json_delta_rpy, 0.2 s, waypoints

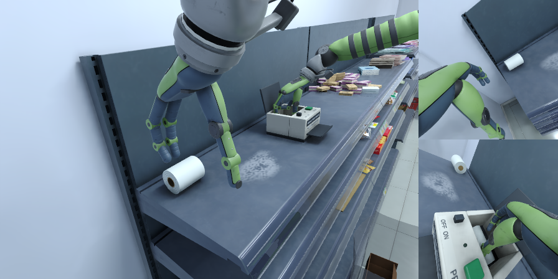R 717 -235 59, 9 8 -99, 70 70 12, 37, tips 15 3 146, 15 77 143, 6 34 81. L 549 399 221, 0 0 -100, -100 0 0, 108, tips 15 21 143, 23 -102 144, 6 -103 144. Camera 336 584 384, 65 -64 -41, -73 -67 -10

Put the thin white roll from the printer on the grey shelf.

{"right": {"position": {"x": 0.2, "y": 0.3, "z": -25.6}, "grip": 0.30, "thumb": {"thumb_x": -0.6, "thumb_y": 1.1, "thumb_z": -0.3}, "index": {"index_x": 0.0, "index_y": 0.2, "index_z": 0.0}, "middle": {"middle_x": 0.2, "middle_y": -0.4, "middle_z": 0.7}}, "left": {"position": {"x": 0.3, "y": 0.7, "z": -0.1}, "rotation": {"roll": -0.2, "pitch": -0.1, "yaw": 0.0}, "thumb": {"thumb_x": 0.2, "thumb_y": 0.4, "thumb_z": 0.0}, "index": {"index_x": -0.1, "index_y": 0.6, "index_z": 0.0}, "middle": {"middle_x": -0.1, "middle_y": 0.4, "middle_z": 0.0}}}
